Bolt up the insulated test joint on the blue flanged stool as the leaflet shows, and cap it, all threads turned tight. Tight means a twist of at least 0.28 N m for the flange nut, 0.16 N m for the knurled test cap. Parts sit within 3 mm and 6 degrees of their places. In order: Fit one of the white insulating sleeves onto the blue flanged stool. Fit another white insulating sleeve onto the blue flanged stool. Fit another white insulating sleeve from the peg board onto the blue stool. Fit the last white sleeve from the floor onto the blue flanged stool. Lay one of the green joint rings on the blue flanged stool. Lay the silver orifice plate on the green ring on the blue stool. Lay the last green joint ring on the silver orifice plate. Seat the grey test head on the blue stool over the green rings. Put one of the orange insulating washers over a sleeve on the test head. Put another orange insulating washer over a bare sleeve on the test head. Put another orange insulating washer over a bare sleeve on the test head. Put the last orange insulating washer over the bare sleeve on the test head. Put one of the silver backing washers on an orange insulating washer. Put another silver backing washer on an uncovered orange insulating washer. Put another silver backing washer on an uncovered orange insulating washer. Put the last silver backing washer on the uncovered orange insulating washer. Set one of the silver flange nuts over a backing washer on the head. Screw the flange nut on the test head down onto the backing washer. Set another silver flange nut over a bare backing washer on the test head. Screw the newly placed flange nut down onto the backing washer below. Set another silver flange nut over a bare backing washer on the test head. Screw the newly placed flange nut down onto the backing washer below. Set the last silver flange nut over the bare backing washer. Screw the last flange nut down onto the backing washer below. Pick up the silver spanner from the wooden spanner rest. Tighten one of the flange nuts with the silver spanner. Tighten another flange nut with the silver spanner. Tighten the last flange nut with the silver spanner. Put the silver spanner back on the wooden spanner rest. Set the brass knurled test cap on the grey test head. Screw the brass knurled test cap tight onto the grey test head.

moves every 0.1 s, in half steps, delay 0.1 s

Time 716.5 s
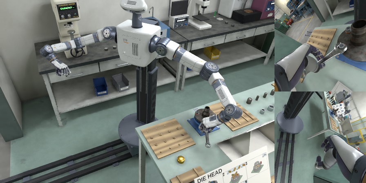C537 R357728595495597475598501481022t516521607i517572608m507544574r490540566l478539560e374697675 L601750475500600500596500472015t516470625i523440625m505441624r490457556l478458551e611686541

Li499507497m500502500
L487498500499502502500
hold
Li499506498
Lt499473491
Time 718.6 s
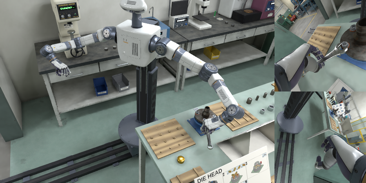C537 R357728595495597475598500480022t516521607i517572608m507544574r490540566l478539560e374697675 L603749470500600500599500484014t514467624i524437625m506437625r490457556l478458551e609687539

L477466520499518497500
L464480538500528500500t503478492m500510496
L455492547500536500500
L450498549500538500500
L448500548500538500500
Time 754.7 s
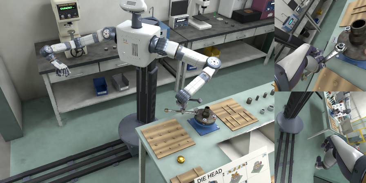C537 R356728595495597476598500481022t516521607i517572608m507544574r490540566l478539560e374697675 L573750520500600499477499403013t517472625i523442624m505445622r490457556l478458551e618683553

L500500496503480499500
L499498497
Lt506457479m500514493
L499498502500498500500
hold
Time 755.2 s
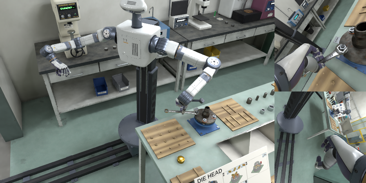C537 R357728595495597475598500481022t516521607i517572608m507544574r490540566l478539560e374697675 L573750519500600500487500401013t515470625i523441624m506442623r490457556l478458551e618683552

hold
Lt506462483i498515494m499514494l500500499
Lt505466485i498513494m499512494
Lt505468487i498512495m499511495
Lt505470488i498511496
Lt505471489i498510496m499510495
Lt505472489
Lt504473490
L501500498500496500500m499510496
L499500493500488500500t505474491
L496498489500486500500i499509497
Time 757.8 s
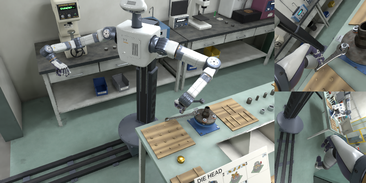C537 R357728595495597475598500481022t516521607i517572608m507544574r490540566l478539560e374697675 L571750516500600500497500400000t515456624i524447625m506449625r490460563l479460557e617681550

Ll500500498
hold
L497502501501502494500t500499499i499501499m500501499r500499501l501500500
L495504502500502487500t500504500i500498500m500497500r500500503l500500502
L493504501500504482500t500509500i500494500m500493500r500500504l500501504
L495504502501504485500t500508500r500499503
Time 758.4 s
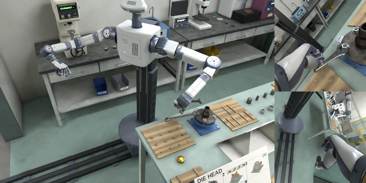C537 R357728595495597475598500481022t516521607i517572608m507544574r490540566l478539560e374697675 L571750517507600500496500400000t515460624i524445625m506445625r490460563l479461557e615677545

L495504502501504485500t500508500i500494500m500493500r500500502l500500502
L496504503502502483500t500506500i500495500m500495500r500500502e455392427
L500504500500502482500t500505500i500495500m500495500e444394427
L496506503502502483500t500506500i500494500m500495500
L495506502501502485500m500496500
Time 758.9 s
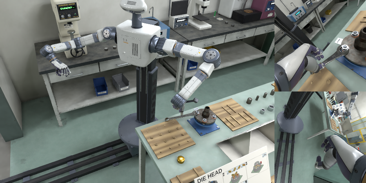C537 R356728595495597475598500481022t516521607i517572608m507544574r490540566l478539560e374697675 L571751517522598500494502400019t515470624i524436625m506436625r490460566l479461559e605656530

L495506502501502485500t500505500i500495500m500495500
L495504502501502485500
L495504502501502485500t500505500i500496500m500495500
L495506502501504485500i500497500
L496506503501504485500
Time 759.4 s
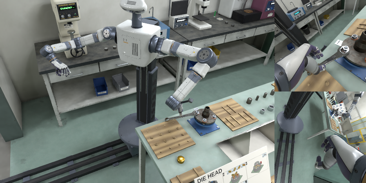C537 R357728595495597475598500481022t516521607i517572608m507544574r490540566l478539560e374697675 L570753518535594500492503400032t515477624i524430625m507429625r490460566l479461559e594651521

L497504501501502489500
hold
hold
hold
hold
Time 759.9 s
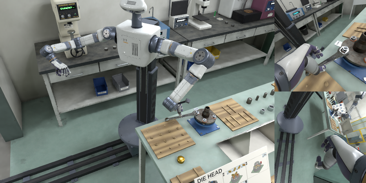C537 R357728595495597475598500481022t516521607i517572608m507544574r490540566l478539560e374697675 L570753518539592500491504400034t515478624i524429625m507428625r490460566l479461559e590650518

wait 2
L506512501
L511524501503498499500
L513530500504498500500
L510526498504498500500
L509524500
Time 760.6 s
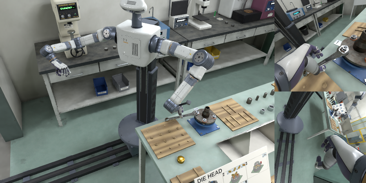C537 R357728595495597475598500480022t516521607i517572608m507544574r490540566l478539560e374697675 L572757518539592502492506400034t515478624i524429625m507428625r490460566l479461559e589653517

L508520502e486500491
Le486498491
hold
hold
Lt500495500i500505500m500504500
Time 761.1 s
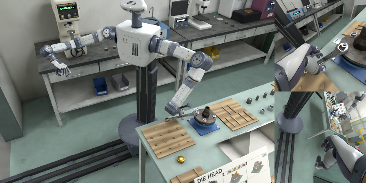C537 R356728595495597475598500480022t516521607i517572608m507544574r490540566l478539560e374696675 L573760518539592503492506400034t515478624i524429625m507428625r490460566l479461559e587653515

hold
Li500505500m500504500
Lt500497500i500505500m500504500
Lt500497500i500505500m500504500
Lt500497500i500505500m500504500
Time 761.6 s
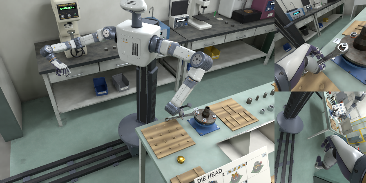C537 R356728595495597475598500480022t516521607i517572608m507544574r490540566l478539560e374697675 L573760518539592503492506400023t515473624i524435625m506433625r490460566l479461559e587653515

Lt500499500i500505500m500504500
Lt500502500i500503500m500504500
Li499500500m500505500
Lm500505500
Lt500498500i500502500m499500500
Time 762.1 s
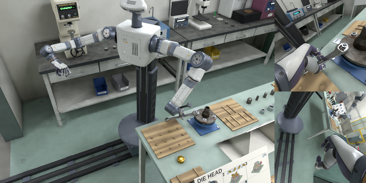C537 R356728595495597475598500481022t516521607i517572608m507544574r490540566l478539560e374697675 L573760518539592503492506400019t515473624i524439626m507440625r490460566l479461559e587653515

Lt501491498i500506498m499503498r500500499l500500499
Lt501483496i499509497m499506497r500500497l501500497
Lt502480494i498511496m500509496
L500500500r500500497l501499497
Lt502481494m500509496r500500497
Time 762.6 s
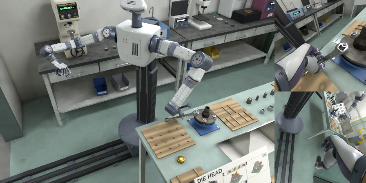C537 R357728595495597475598500480022t516521607i517572608m507544574r490540566l478539560e374697675 L573760518539592503492506400008t515467623i523444624m506444624r490460563l479461557e587653515

Lt501492497i499506498m500505498l500500498
Lt500495499i499505499m500505498r500500497l500500498
Li499506499l500500498
Lt501493498i499506498m499504498r500500497l500499498
Lt501496499i500503499m500502499r500500499l500500499
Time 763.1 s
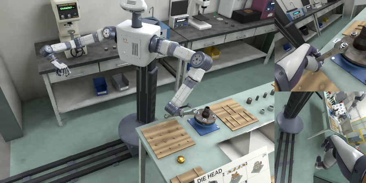C537 R357728595495597475598500481022t516521607i517572608m507544574r490540566l478539560e374697675 L573761518539592503492506400000t515459621i522450624m506449622r491460559l479460553e587653515

L500500500t500500499i500499500m500499500r500500502l500500501
Lt500501500i500498500m500498500r500500502
L500502500t500502500i500497500m500497500
L500502500t501500500i500499500m500499500
L502502501t501501500i500498500m500498500
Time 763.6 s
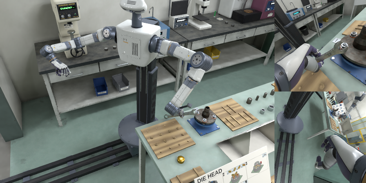C537 R357728595495597475598500481022t516521607i517572608m507544574r490540566l478539560e374697675 L573761518539592503492506400000t515461622i523447624m506446622r491460560l479460554e586653515

Lt500507501i500490501m500491501r500500502l500500502
Lt500512502i501487501m500487502
Lt500512502i501486501m500489502
Li501493500r500500502l500500502
Lm500497501
